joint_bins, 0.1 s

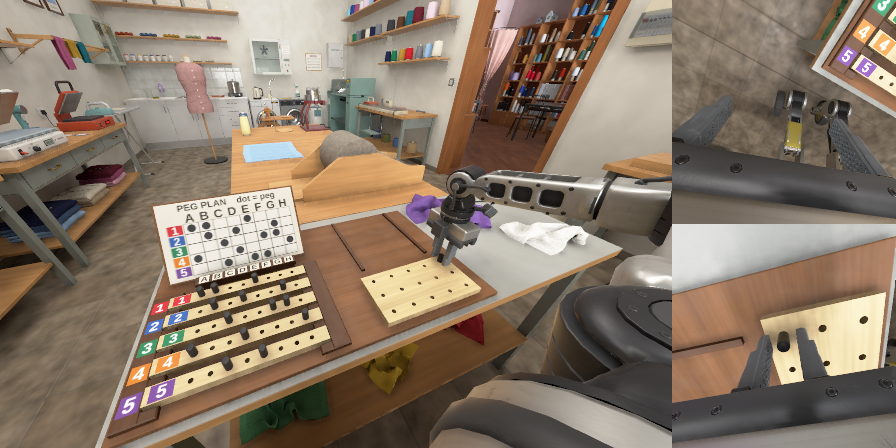R joints 76 98 -86 98 -89 79 -75, 312 -540 44, 0 0 -100, -97 26 0, 28. L joints -29 129 39 127 120 -74 55, 333 228 183, 0 0 -100, 0 -100 0, 110. Torso joints 344. Base. Head -36 33. Camera 112 -52 438, 68 -49 -55, -59 -81 0

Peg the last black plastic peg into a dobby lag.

128 128 128 128 128 128 128 0 128 128 128 128 128 128 128 255 128 128 128 128 128 128
